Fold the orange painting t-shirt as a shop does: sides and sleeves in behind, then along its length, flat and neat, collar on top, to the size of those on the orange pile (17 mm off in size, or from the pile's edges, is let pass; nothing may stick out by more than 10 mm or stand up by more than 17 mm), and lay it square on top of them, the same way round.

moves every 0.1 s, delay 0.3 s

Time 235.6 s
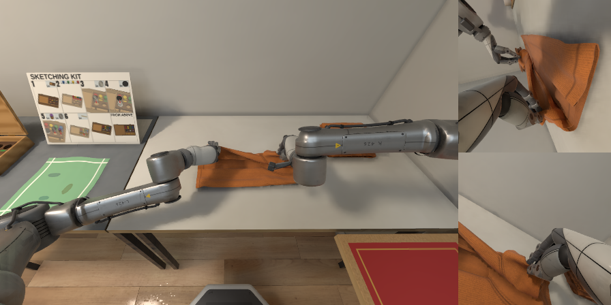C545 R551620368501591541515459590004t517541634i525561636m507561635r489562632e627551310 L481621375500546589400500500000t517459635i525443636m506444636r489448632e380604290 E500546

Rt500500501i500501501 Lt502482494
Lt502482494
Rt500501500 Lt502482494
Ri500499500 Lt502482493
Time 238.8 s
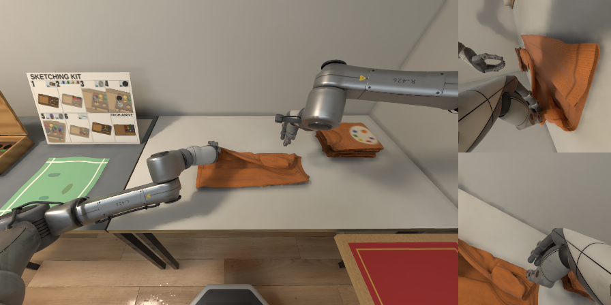C545 R549603371494600507517494598011t516535635i525561636m507564636r489565631e626536309 L481621375500546589400500500000t517459635i525443636m506444636r489448632e380604290 E500546

R498526513499500501500t501505500m500495500r500495500e490513510 Lt502482494
R499528509499500501500t501504500m500499500e492514508 Lt502482494
R499526506499500500500t501505498i499497498m500499499 Lt502482494
R499523503499500500500t501510496i498494497m500498498 Lt502482494
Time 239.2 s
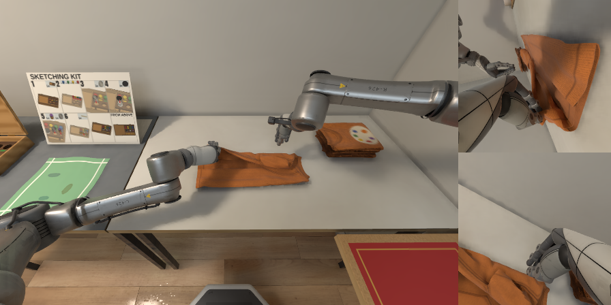C545 R548613379493600504517497598000t517541635i525555636m507557635r489558632e622542314 L481621375500546589400500500000t517459635i525443636m506444636r489448632e380604290 E500546

R499519501t501513495i498492497m500496499 Lt502482494
R500512500t500504499i500497499m500499500 Lt502482494
R500507499 Lt502482494
R500502497t500503499 Lt502482493
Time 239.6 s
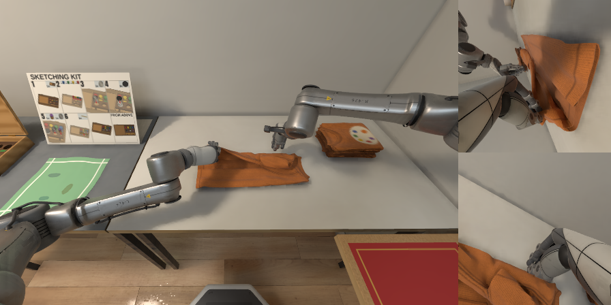C545 R547624381493600501517500599000t518545634i525555635m507555634r489556632e620547315 L481622375500546589400500500000t517459635i525443636m506444636r489448632e380604290 E500546

R500500495t500507498i498493498m500499500r500496500 Lt502482493
R500499491t501512496i497490497m500497499 Lt502482494
R500499488t501513495i497489496 Lt502482494
R500499486t501513495 Lt502482494
